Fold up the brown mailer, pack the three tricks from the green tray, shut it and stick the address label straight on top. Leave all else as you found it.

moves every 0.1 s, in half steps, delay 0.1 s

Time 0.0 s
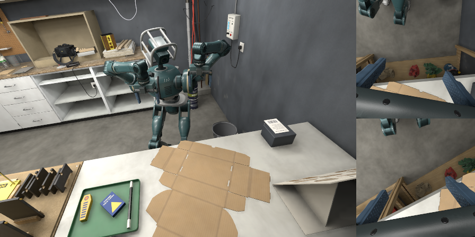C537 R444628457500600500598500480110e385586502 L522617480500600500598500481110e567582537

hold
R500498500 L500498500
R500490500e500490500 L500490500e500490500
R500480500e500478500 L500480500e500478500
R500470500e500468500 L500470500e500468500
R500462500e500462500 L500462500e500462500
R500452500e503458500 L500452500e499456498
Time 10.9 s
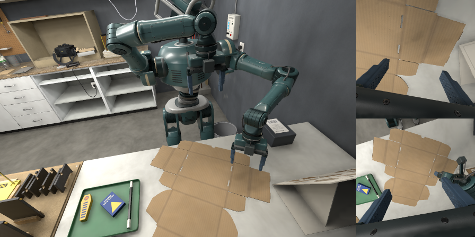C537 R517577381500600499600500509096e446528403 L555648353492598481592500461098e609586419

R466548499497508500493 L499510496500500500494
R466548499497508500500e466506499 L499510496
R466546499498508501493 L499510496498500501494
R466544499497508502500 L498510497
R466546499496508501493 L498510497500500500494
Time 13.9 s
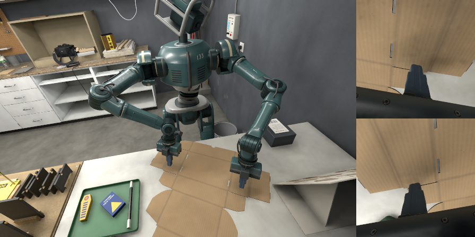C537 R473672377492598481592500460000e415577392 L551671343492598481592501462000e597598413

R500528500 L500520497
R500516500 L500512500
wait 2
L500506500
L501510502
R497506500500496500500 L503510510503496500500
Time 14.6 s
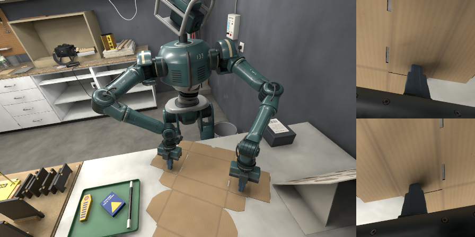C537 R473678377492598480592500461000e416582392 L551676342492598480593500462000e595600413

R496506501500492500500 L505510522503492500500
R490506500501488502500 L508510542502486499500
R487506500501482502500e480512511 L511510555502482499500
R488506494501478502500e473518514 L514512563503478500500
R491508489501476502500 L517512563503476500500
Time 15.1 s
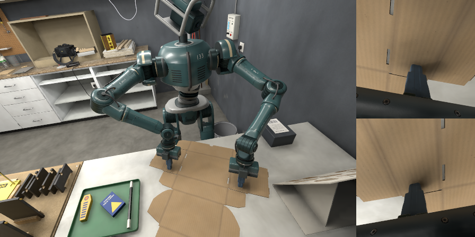C537 R472678377494598480595500469000e413582393 L552676349494598479596500471000e600600416

R498506478500476500500 L522512559503476500500
R507506467500474500500 L527512550503474500500
R516506452501474502500 L532512541504474499500
R524506443498474501500 L536512530504474499500
R532506434498474501500 L541512519504474499500
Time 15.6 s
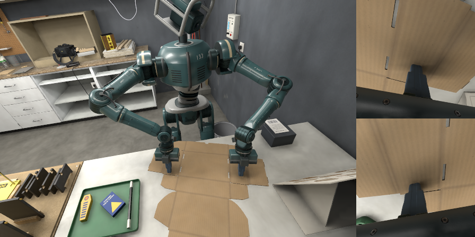C537 R472678371498598480600500491000e413582393 L557676362498597478600501493000e610600423

R538506432500476500500 L544512514503474498500
R536506439500480500500 L539512507502478499500
R530502451499484498500 L534508504502484499500
R518488471 L522494503503490498500
R504470486 L516478498
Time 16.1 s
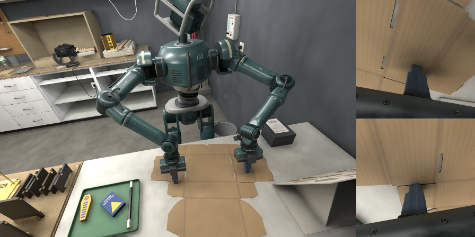C537 R481678356502598480599500511000e422583390 L565676364501598478599501513000e614599427

R491462482 L519464485
R478464469 L529462475
R472470458 L537468466
R475474459e491484502 L535472467
R485482474e498486501 L522482480
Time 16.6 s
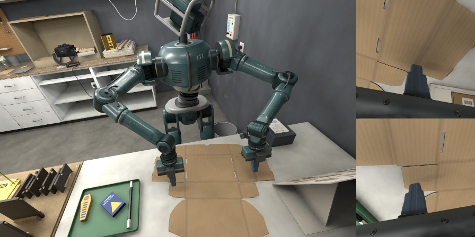C537 R478670349503598479599500512000e419579391 L572669360503598479599500514000e616595427

L508494494
hold
L500500500
R497504502 L500502497
R486518511500508500500 L498512484500506500500
R472534520500518500500 L495524468500514500500
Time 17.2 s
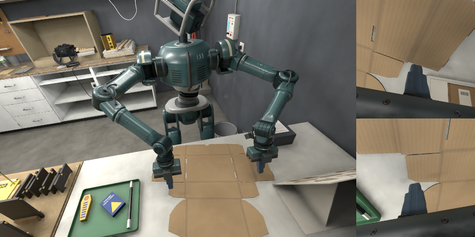C537 R476668345503598479599500512000e419577391 L575666357503598479599500514000e616594427

R467542523500522500500 L495528461500516500500
R469542522500520500500 L495528461500516500500
R480536516500514500500 L495528461500516500500
R491530507500508500500 L494528464500516500500
R498516501 L494526477
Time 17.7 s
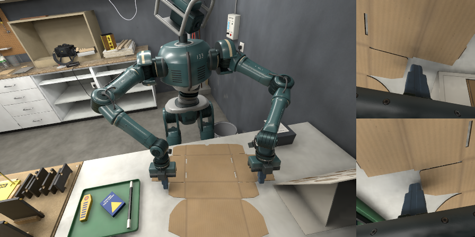C537 R469678351499598479600500496000e415581392 L574673347500598479600500501000e609598421

L497520492
L499512498
hold
hold
R507504499 L494504499
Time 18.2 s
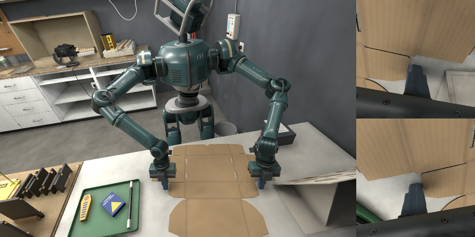C537 R468679351499598479600500495000e415582392 L573677345499598479600500497000e605600419

R513502500 L487504500
R516502500 L484502500
R512500498 L487500500
R507494499 L493494501
R507486499 L493488501
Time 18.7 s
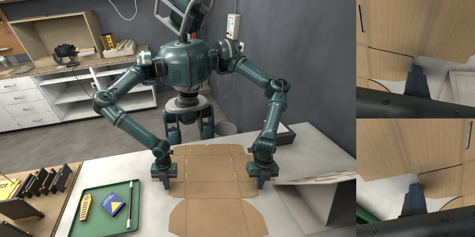C537 R470679351498598479600500494000e417582392 L571677344500598479600500497000e605600419

R510478500 L492480499
R510474500 L490474500
R514468499500498490500 L484470500500502510500
R522466498499498483500 L478468502499502518500
R532466498499500473500 L468466502501500527500
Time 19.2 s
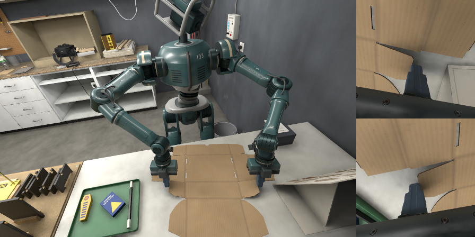C537 R471673351502598479600497495000e415580392 L570671344496598480600503496000e606598419

R540466499497500467500 L458468502502500532500
R552472497496498470500 L446476502501500530500
R562482497499498476500 L436484502501500524500
R565490495 L437494501501500514500
R563492496e544496478 L437492501
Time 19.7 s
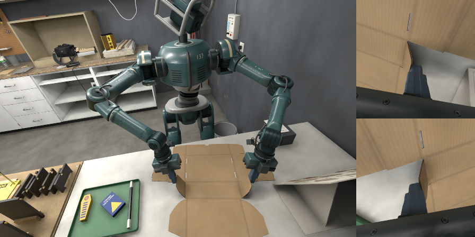C537 R482666350523595478597475495000e410580395 L559664345475595480597525497000e608598421

R563502496 L437502504
R560514496 L438514503
R556528497 L446530502
R547540498 L453540502
R534544498 L466544502
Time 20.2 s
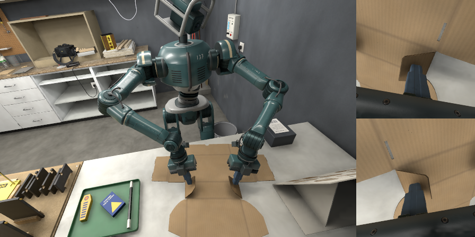C537 R498669349524595478597475495000e423582389 L543667345474594480596526497000e601600416

R524542499 L476540501
R512526498 L488526502
R502506499 L497506500
R486476501 L514478499499500498500
R470454501501500502500 L530454499
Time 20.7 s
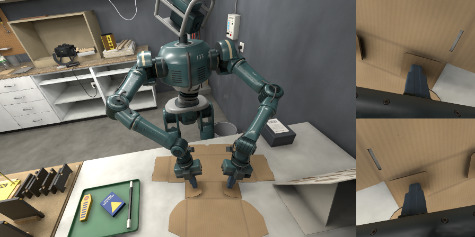C537 R502676349524595478597475495000e430587388 L539674346474594480596526497000e597604415

R454448503501500507500 L546448497499500493500
R445458505502500512500 L556456497500500487500
R437474504501500514500 L564474498500500484500
R436486502501500514500 L564486498500500484500
R458494502500500510500 L542494498
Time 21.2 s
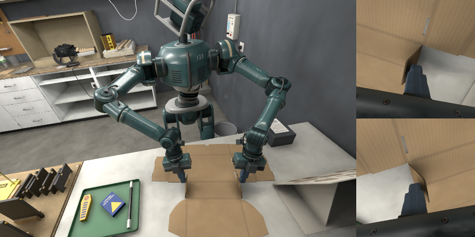C537 R488665350516596478598483495000e420579390 L553663345483596479598517497000e604597417

hold
hold
hold
hold
hold
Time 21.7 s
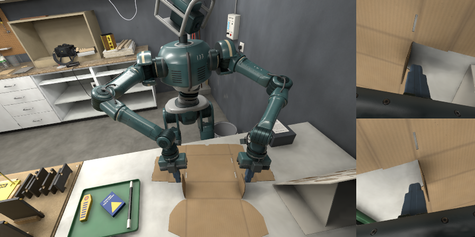C537 R485665350513597478599486495000e418577391 L557663345485597480599515497000e605596418

R505498545502492503500e497486502 L497500538509500495515e502500499
R510496587507486505500 L492500573518502494529e516490510
R519494602508484507500 L481502579521502494500e507490502
R531502600506484508500 L468508566523502494537e490496490
R545508595506482508500 L450514547525502493500
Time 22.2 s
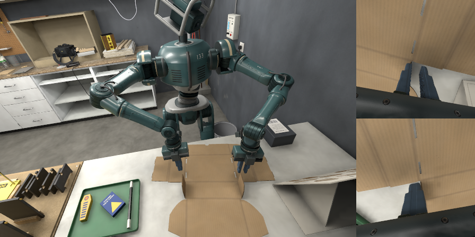C537 R488664367511598483599490504000e417575391 L553663358489599492599511497021e607595419

R552512591508482507500 L439518536524500491533
R556512591508482507500 L434518532522500493500
R559512591508484507500 L435518531522502493530
R559514591508484507500 L434518529522502493500
R558514589508482507500 L434520529522502493526
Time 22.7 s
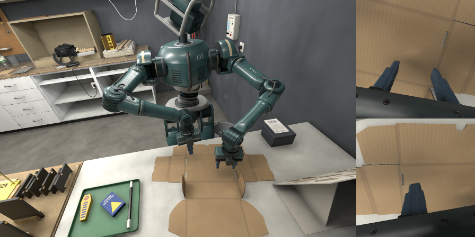C537 R502667392506599491598495519000e430577387 L537668368496599513600505497066e594597411

R556514591508482507500 L434520529522502495500
R558512592508484507500e590518498 L438520528521500494511
R559514591508484507500e595520504 L458522518513500494500
R553512583508484507500 L479528509506502498500
R534508552505490503500 L495532504
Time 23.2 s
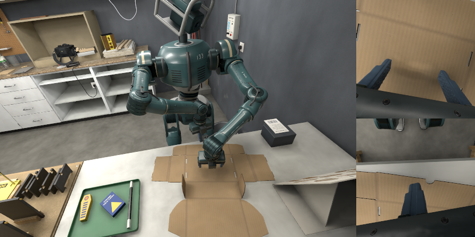C537 R517670416501600498594500535000e454582386 L522674374501595530600500497090e576602406

R512502518503496500500 L498530501500500500500
L499522498
hold
hold
hold
hold
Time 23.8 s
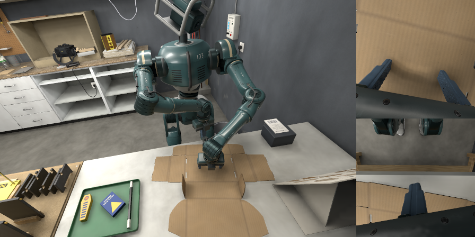C537 R520671421500600500593500538000e460584387 L522676374500595531600501496089e574604407

R499500496
R499500493
hold
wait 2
R497528492
R494552489500502500500
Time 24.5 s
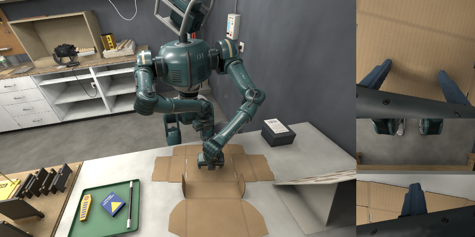C537 R520671420500600500593500538000e460584387 L522676374500595531600501496089e574604407

R496548488
R498530488
R498514484
R498508478
R498508471
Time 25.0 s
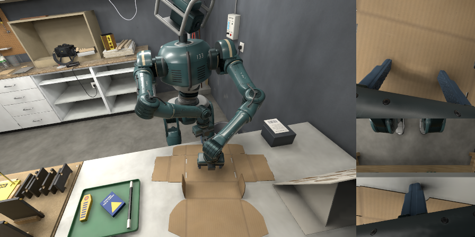C537 R519679419500600500593500537000e460589388 L522676374500595531600501496089e574604407

R496506470
R498500471 L501520502
R497494474
R499482480
R499474480493500501500
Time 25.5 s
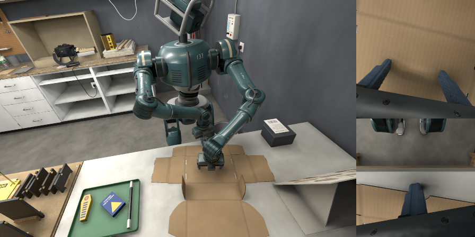C537 R519679416500600502593499537000e458589387 L522676373500595530600501496090e574604406

R499468476484500500500
R499466473474500500500
R495466465466500496500
R489470473467500493500
R479474471469502486500
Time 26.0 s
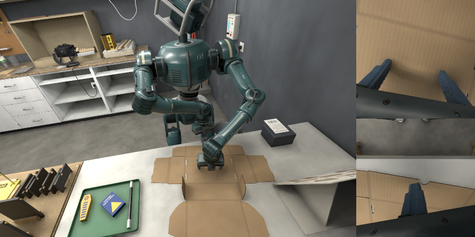C537 R518671411501599487593504537000e459582387 L522676373500596529600501497090e574603406

R470478468472504481500 L503520508
R461484467477506477500
R460488465482510474500
R457490465488512472500
R455494462493512472500
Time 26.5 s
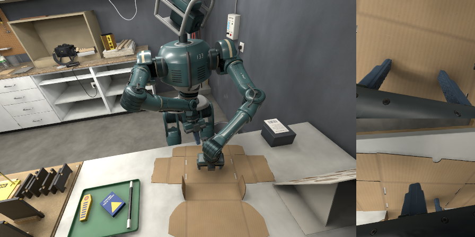C537 R510665403517592464595495532000e447578385 L522676373500596529600501497090e574603406

R456500458496512472500
R458506454500512474500e380532529
R463516450504512479500e386550539
R466526448504514486500e416544536
R481530456504512492500e459526519
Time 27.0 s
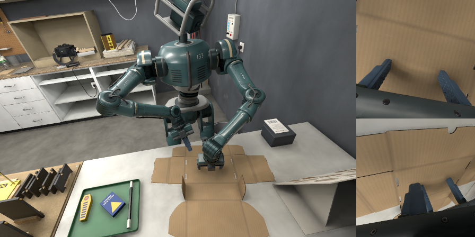C537 R499666392534585459594472521000e418584391 L522676373500596529600501497090e574603406

R492528468503508495500
R498520481
R499508496502502499500e495516507
R503482520507502502500e492510506
R501462543512504506500e496494501
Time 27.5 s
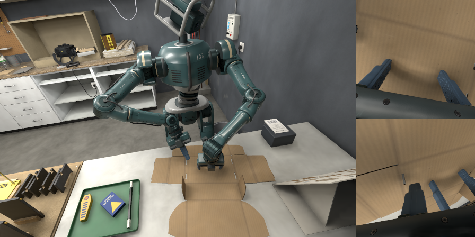C537 R497671386535584459594468514000e413590394 L522676373500596529600501497090e574604406

R493464556516508508500e505480493
R484478564520510509500
R470494562523510510500
R457504555523510510500
R444512545519510508500
